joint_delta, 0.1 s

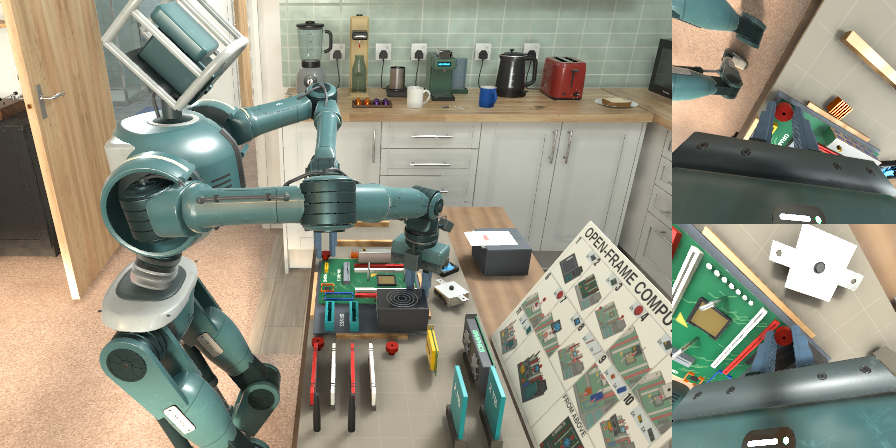R joints 100 16 -115 76 -74 71 -3, 530 -75 54, 0 1 -100, 85 -53 0, 23. L joints 102 35 -113 127 -92 71 -160, 328 106 54, 0 -1 -100, 94 33 0, 24. Torso joints 396. Base. Camera 376 -1080 683, -2 91 -42, 100 2 0

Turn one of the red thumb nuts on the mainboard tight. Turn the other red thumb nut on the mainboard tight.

R494503511499492507386515 L498502502500498503569515
